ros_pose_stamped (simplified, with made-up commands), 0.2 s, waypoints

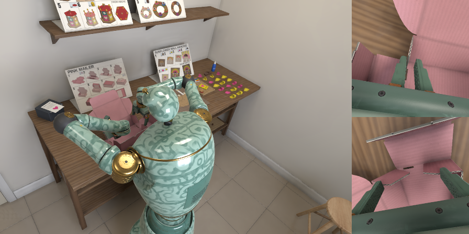R 491 -144 886, 11 1 -99, -99 -5 -11, 107. L 503 79 872, 69 2 -73, 3 -100 1, 16. Base. Camera -344 540 1819, 48 -61 -64, -70 -70 13
right_pose: {position: {x: 0.4914, y: -0.1436, z: 0.8857}, orientation: {x: -0.724, y: 0.688, z: -0.036, w: 0.042}}
right_gripper: {position: 0.1073}
left_pose: {position: {x: 0.5035, y: 0.0786, z: 0.8721}, orientation: {x: -0.929, y: -0.017, z: -0.369, w: 0.002}}
left_gripper: {position: 0.0159}
base: {forward: 0.0000, left: 0.0000, turn_left: 0.000}

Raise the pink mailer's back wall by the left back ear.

right_pose: {position: {x: 0.4844, y: -0.1445, z: 0.8784}, orientation: {x: -0.725, y: 0.687, z: -0.037, w: 0.042}}
right_gripper: {position: 0.0939}
left_pose: {position: {x: 0.4865, y: 0.0849, z: 0.9074}, orientation: {x: -0.931, y: -0.014, z: -0.364, w: 0.002}}
base: {forward: 0.0002, left: -0.0002, turn_left: 0.001}
